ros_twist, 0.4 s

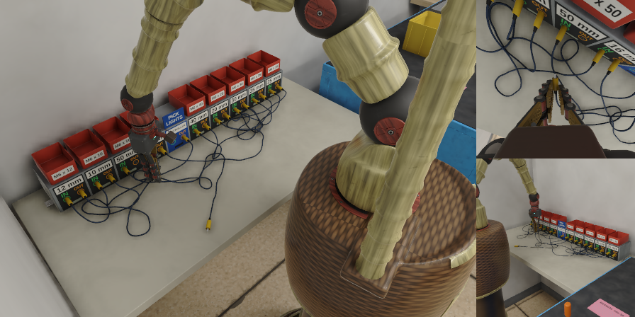R 638 78 74, 0 0 -100, 30 -95 0, 11. Base. Camera -44 602 883, 43 -60 -68, -82 -57 -2

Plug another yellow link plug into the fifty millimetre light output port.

twist: {linear: {x: 0.150, y: -0.034, z: -0.041}, angular: {x: 0.00, y: 0.00, z: -1.05}}
gripper: {position: 0.000}
cmd_vel: {linear: {x: 0.000, y: 0.000}, angular: {z: 0.000}}
